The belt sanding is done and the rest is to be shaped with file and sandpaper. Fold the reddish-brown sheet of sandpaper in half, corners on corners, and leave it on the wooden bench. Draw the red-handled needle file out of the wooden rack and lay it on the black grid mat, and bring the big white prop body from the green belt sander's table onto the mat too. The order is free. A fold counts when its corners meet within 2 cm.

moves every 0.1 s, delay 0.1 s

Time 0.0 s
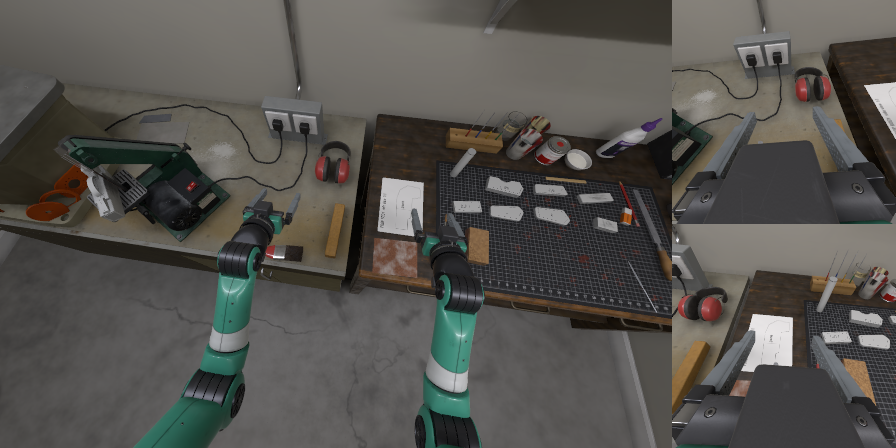C569 R563644313512554583599500486080e547624202 L465644327512554583599500485080e448624217

hold
B502503495
B506511482
B512522465
B517533448
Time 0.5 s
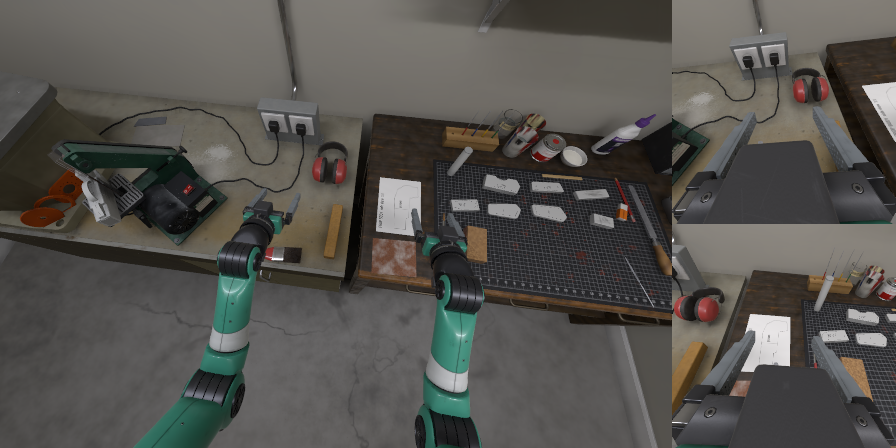C569 R564644312513554583599500485080e547624203 L466644328513554583599500484080e448624217

B522540437
B524543431
B525542431
B523539436
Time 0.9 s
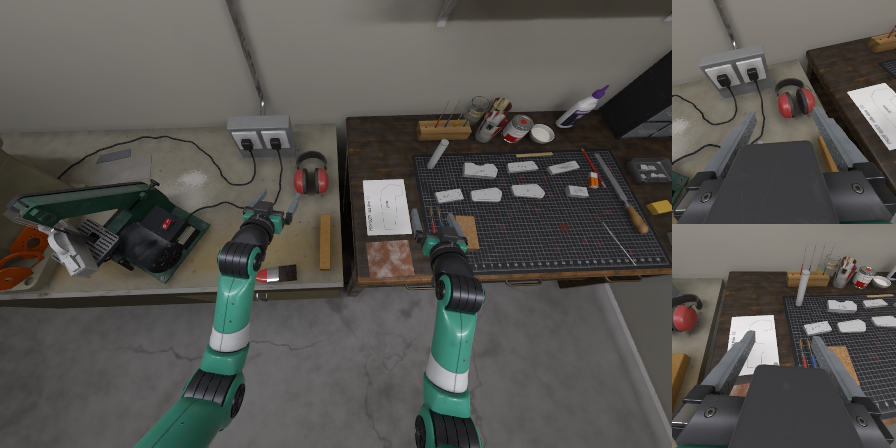C568 R563644314515554583598500482080e545625205 L465645332515554583598500482080e446625220

B519533446
B513524461
B506513479
hold
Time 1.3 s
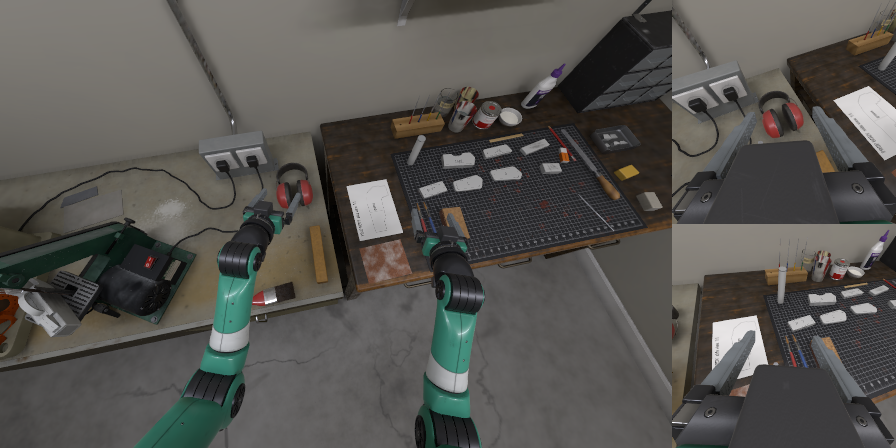C569 R562645313513554583599500484080e545626203 L463645329513554583599500484080e446626218

hold
hold
hold
hold
R497503491502498500482 L509503495502504500460
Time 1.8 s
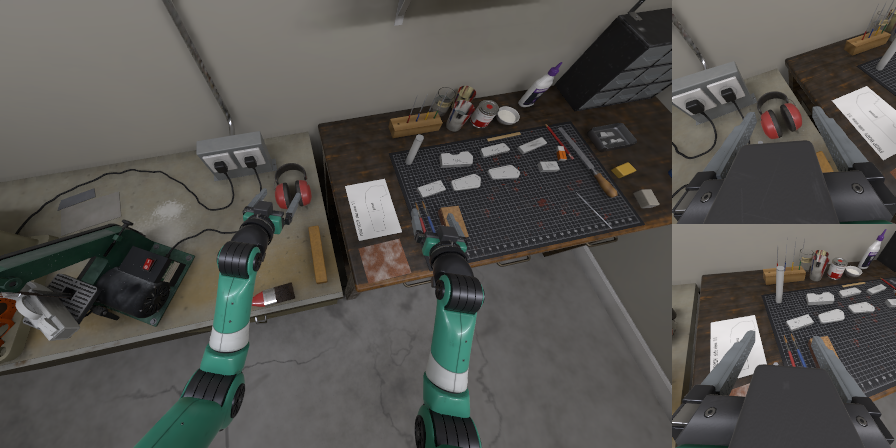C569 R561645313513554583599500485080e545626203 L463645328513554583599500485080e446626218

R492507481504496499500 L519508489504509499460
R487514465505494499500 L533515480505516499460
R483518456506492499500 L542520474505521498460
R481521450505491500500 L548523471504524499460
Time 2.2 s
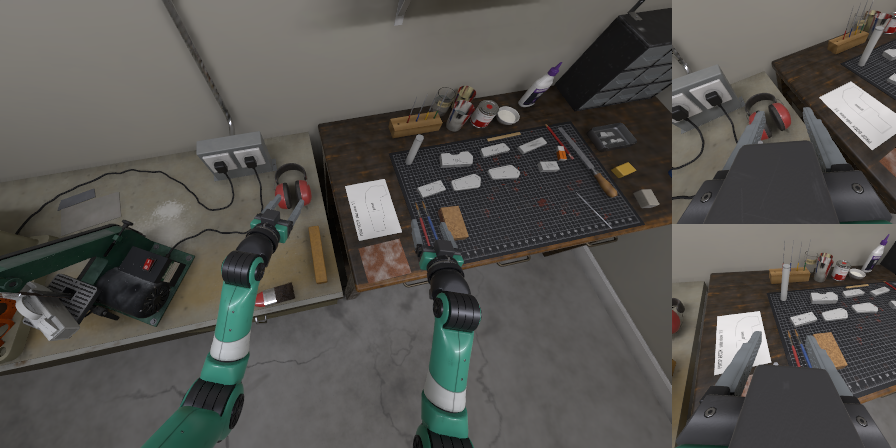C569 R558648306509550586600500490062e544628196 L471649324524550583596500472046e446627214

R481524449504490500500 L549526469502524499469
R481525450502490500500 L549528470501524499500
R481527451501490500500 L548530469500524500500
R481529451500491500500 L547531469499524501500
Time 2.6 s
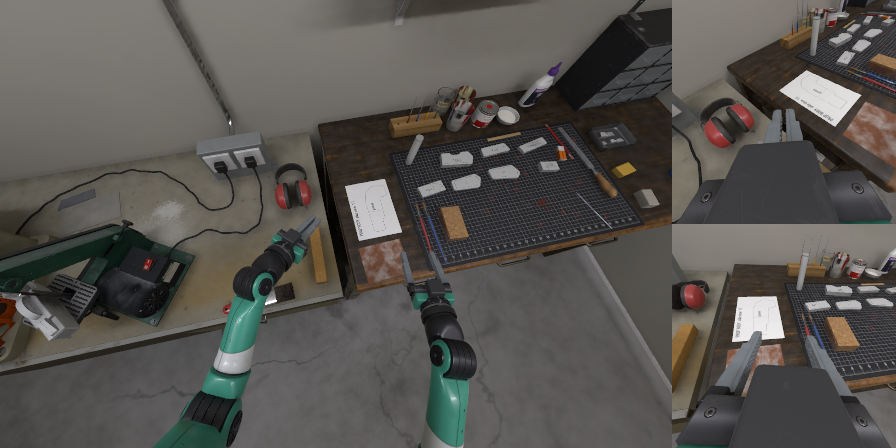C569 R551657287498546589600500502062e540630175 L488658313548548574584500446005e445628208

R481530451499491500500 L546532469498524502500
R481532451497491500500 L544533469497523503500
R482532453495491500500 L542533470496522504500
R485528460495492500500 L535529474496519504500
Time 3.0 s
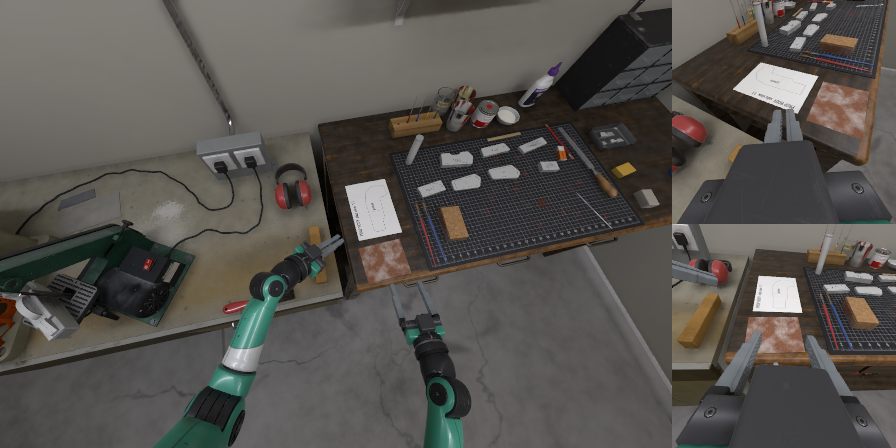C569 R545668269488548587599500513062e535627159 L504670302565551557565501424005e447628209

R488522470495494499500 L526522481496514504500
R493512483497496499500 L515513488497509503500
hold
hold
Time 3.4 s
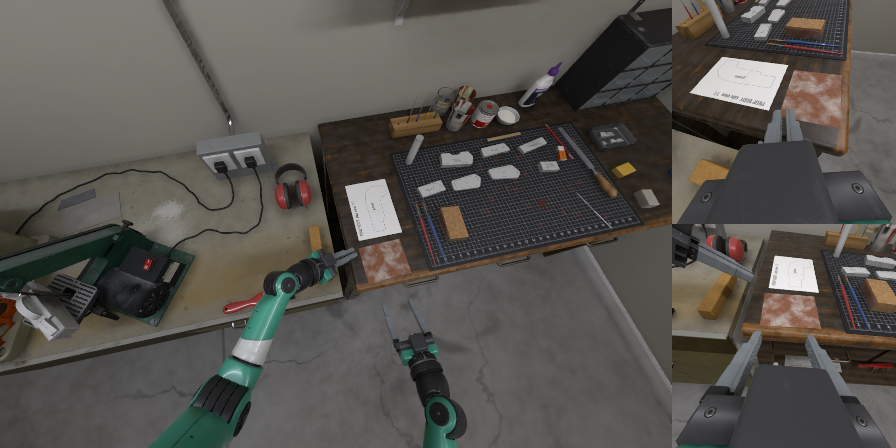C569 R541675259483553583598500520062e531625153 L513677295571556543552500414005e449627214

hold
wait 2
R501501500 L505505504500499501500
R501502501 L510510508499499502500
R502504502 L517517513498499503500
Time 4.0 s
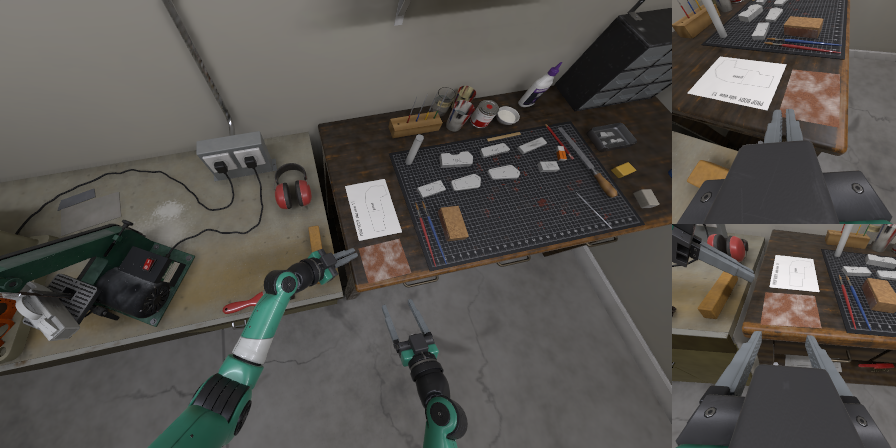C569 R541675259483553583598500520062e531625153 L514678296571556543552500414005e449627214

R502504503 L520520515497499504500
R503505502 L518521513498499504500
R503504502 L513519509498499503500
R503505502 L506516504499500502500
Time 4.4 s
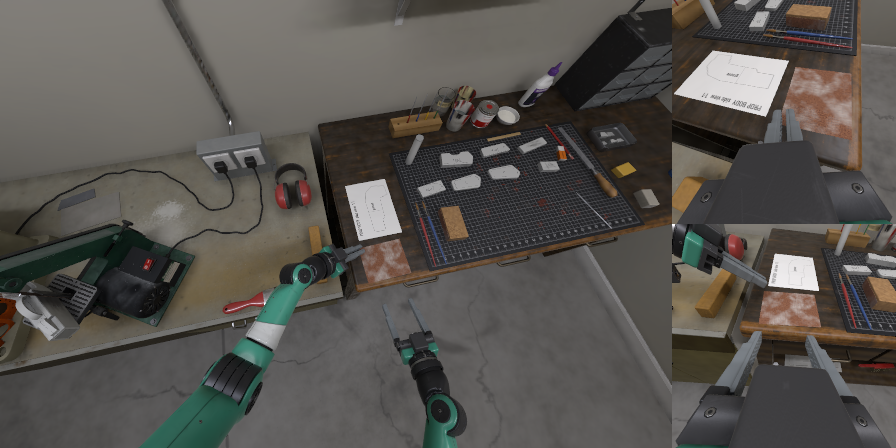C569 R541676260483553583598500520062e531625154 L520684300568560542553500415005e455623223

R503504503 L502513502
R503504503 L501509498
R503505502501500500500 L501507495
R503505501 L502504490500501500500
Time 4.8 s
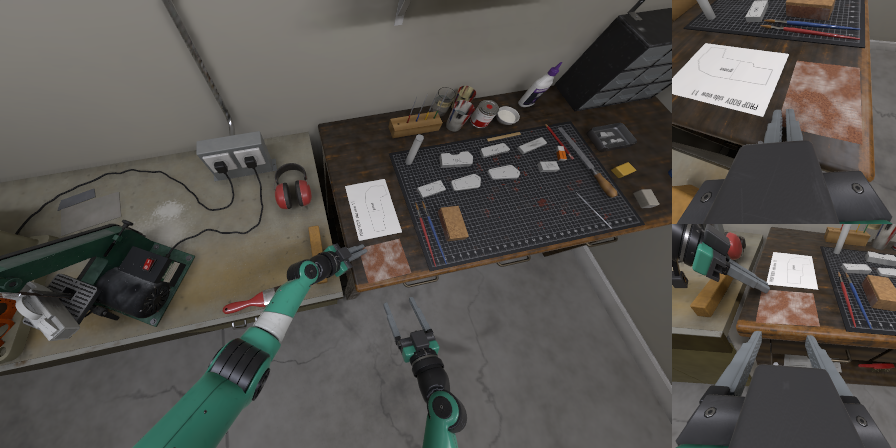C569 R543678261483553583598500520062e531626156 L522689301567561542553500415005e458620228

R503505502 L503503484
R503505501 L504503478499502501500
R503505502 L505503477499502501500
R502504501 L504503480
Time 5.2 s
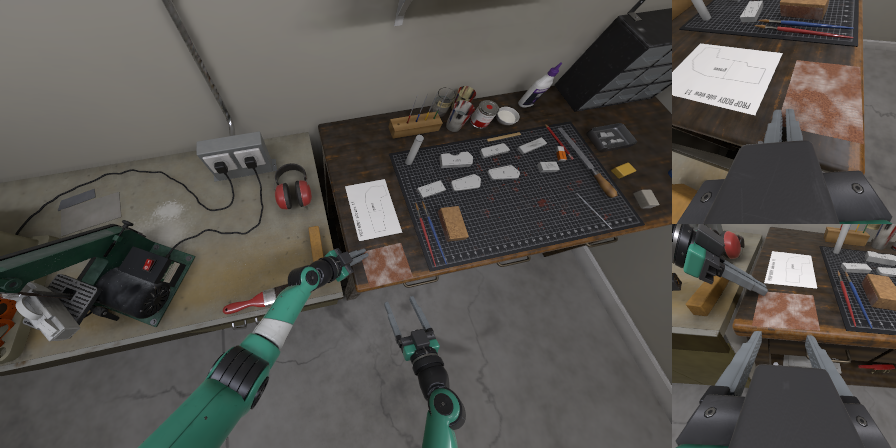C569 R544680262483552584598500520062e531626157 L523689298568561541552500415005e457622224

R502503501 L503503484499502500500
hold
L501503494
R500500499500500501500
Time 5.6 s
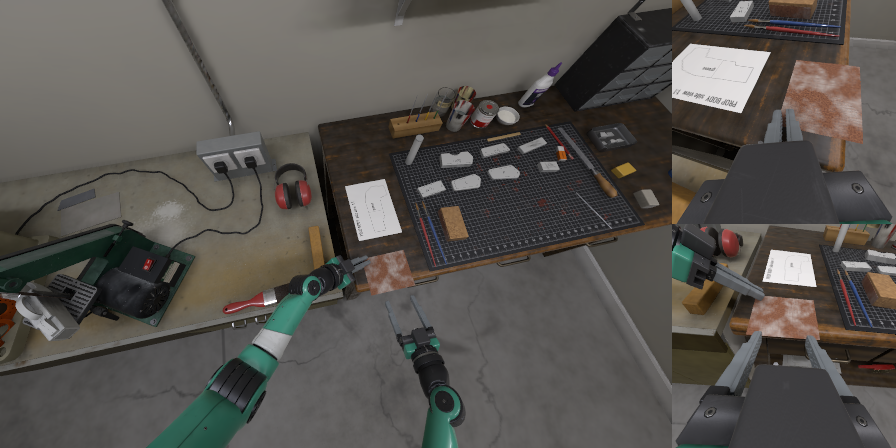C569 R544681262483552584598499520062e532627159 L524689293568561540550501414005e456624220

hold
hold
R500507501502500500500
R500514502503500500500
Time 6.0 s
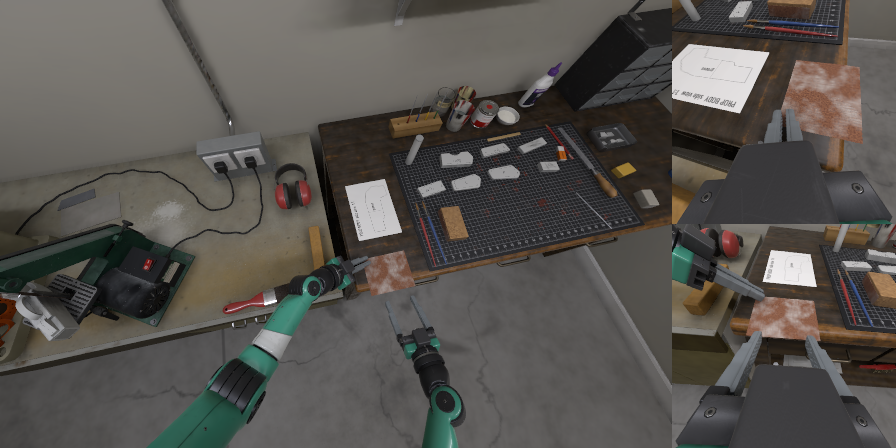C569 R544681262482552584598500520062e531627159 L524689292569561540550500413005e456624220

R499524503506500501500
R499529504508499502500
R499533505508499502500
R500529508508500501500
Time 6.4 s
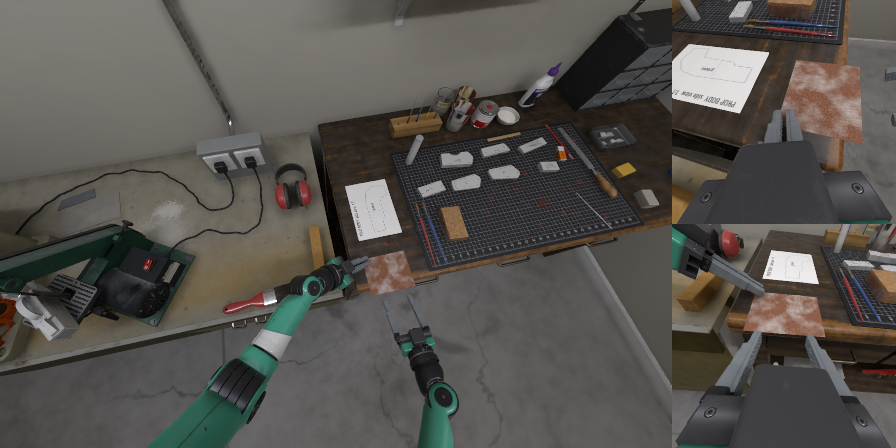C569 R544688263481546587598500521062e533628163 L524689292569561540550500413005e456624220

R499520513506501501500
R497510516
R497499516501500500500
R497491512
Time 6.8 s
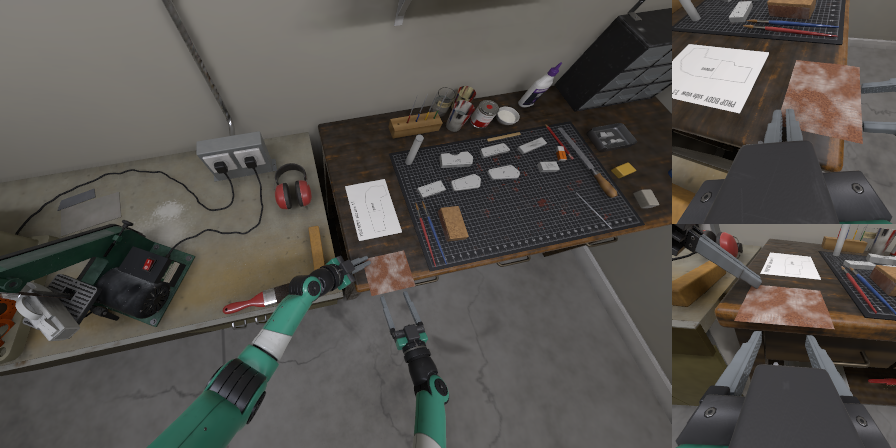C569 R544696268481538591598500521062e538630172 L524689292568561540550500414005e456624220

R498481508
R497474505497499499500
R498469507495500499500
R498469511493500499500
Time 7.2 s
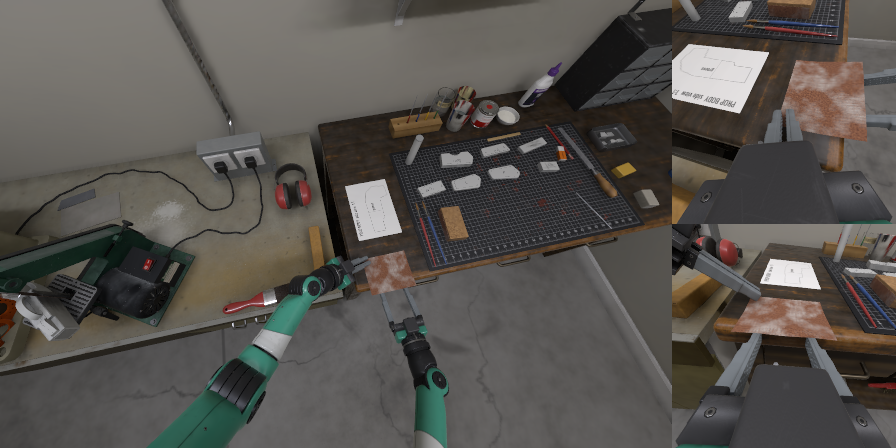C569 R542691272480539590598500521062e538629170 L524689292569561540550500413005e456624220

R497471518492500499500
R496475522491500498500
R495480527490500498500
R494487529489501498500
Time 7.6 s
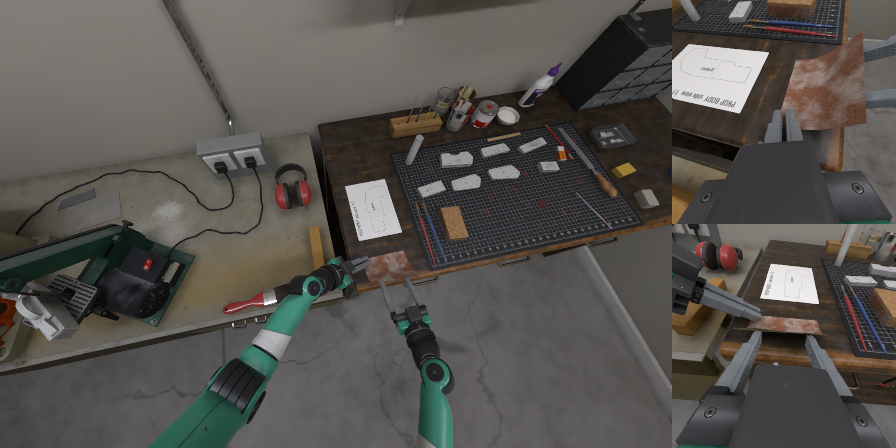C569 R541680277481548586598500522062e538629169 L524689292569561540550500413005e456624220

R494497532488501497500
R494507530488501497500
R496516521489500498500
R498520511492500499500
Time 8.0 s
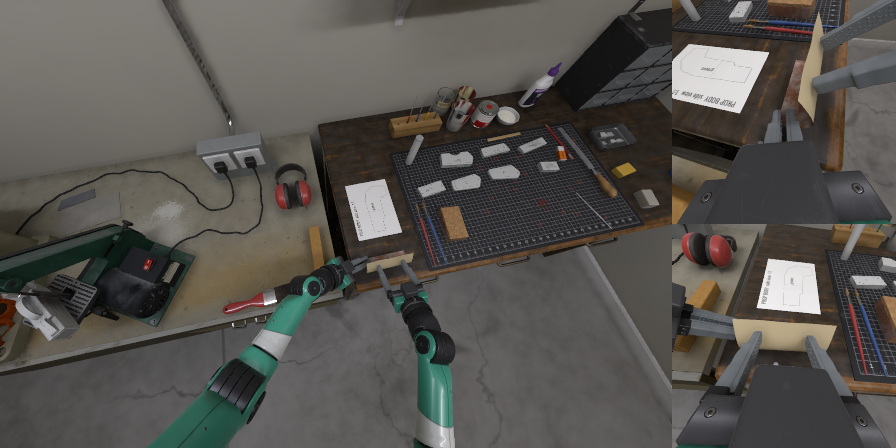C569 R539678288483560578598500521062e541630180 L524689292569561540550500414005e456624220

R500519501495500499500
R501513497
R501507496
hold
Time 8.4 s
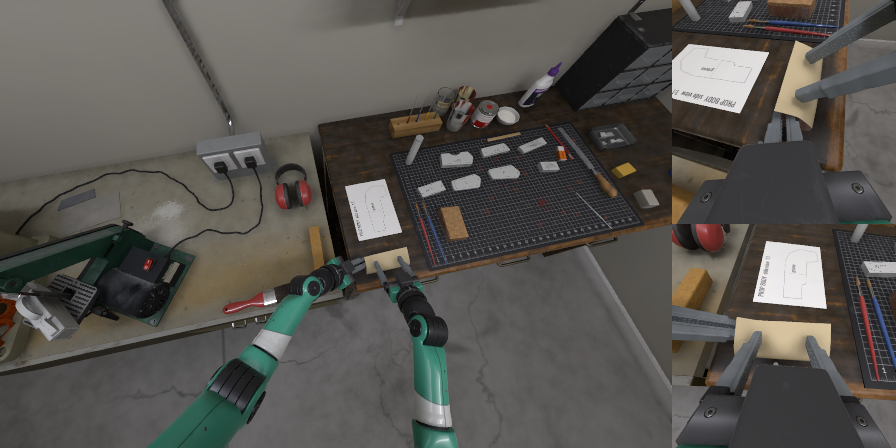C569 R539684291484566574598500521062e542630186 L524689292569561540550500413005e456624220

hold
hold
R500503499
R500505499
R500506499499500500500 L500501497
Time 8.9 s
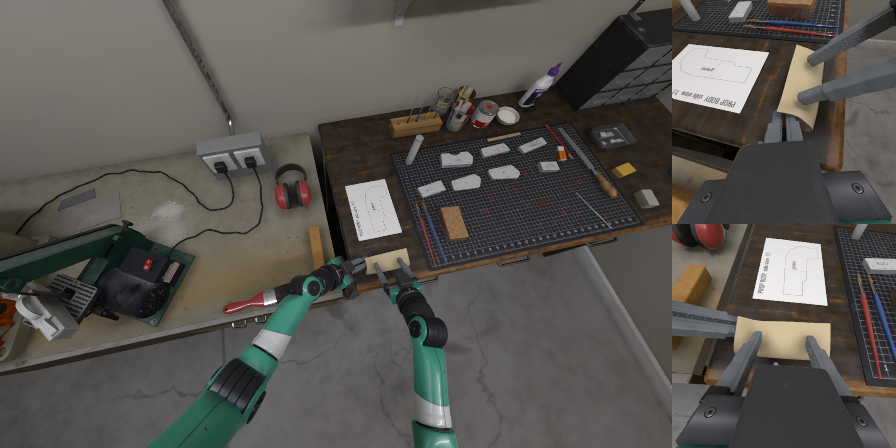C569 R539685290484566574598500521062e542630186 L524689292569561540550500413005e456624220

R500506500498500500500 L498499497
L493498496
R500503500 L486497497
R500503499 L482496496
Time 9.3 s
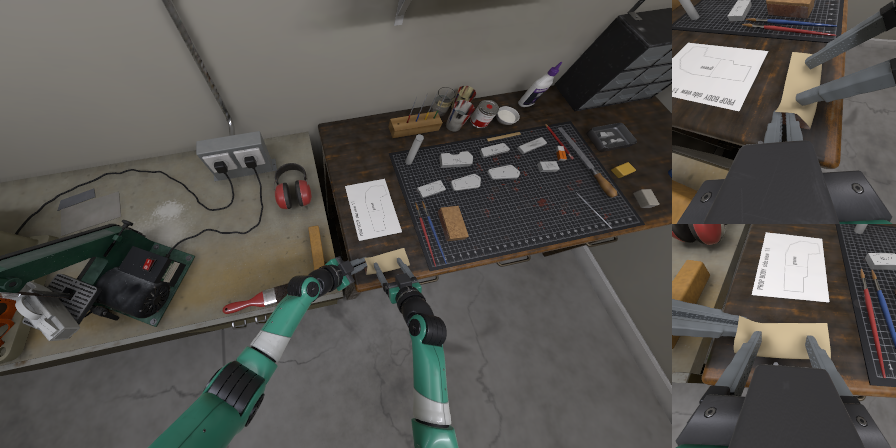C569 R539687290484567573598500521062e542629187 L523689291568561539550500413005e455624219

R500504499 L481495496
R500505500 L488490499
R500506500 L498487501
R500506500 L511490504
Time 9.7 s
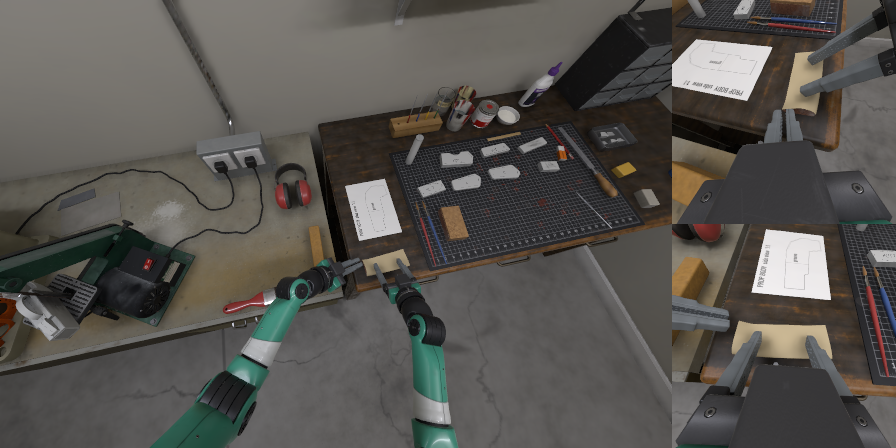C569 R539688290484567573598500521062e542629187 L517686290568561539550500413005e452626215

R500505500 L519498504
R500503500 L518507504
L512512503500499500500
L505514501
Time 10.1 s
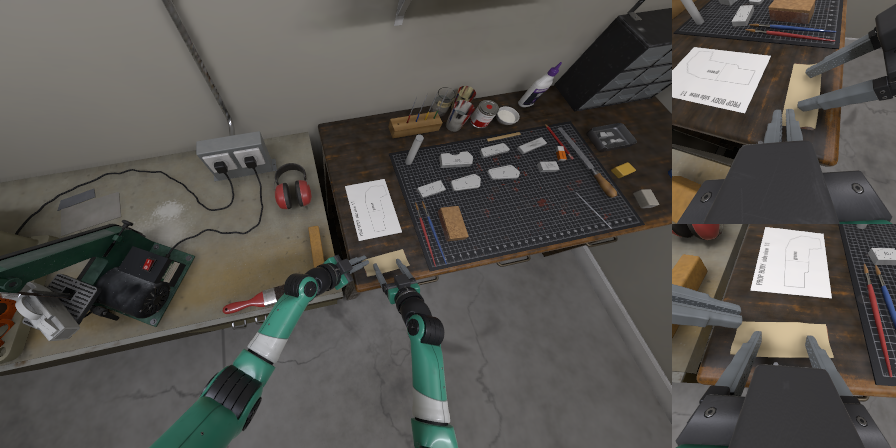C569 R539689290484567573598500521062e542629187 L523686292568561539550500413005e454625217

L502511500
L500507500
L500503500
hold
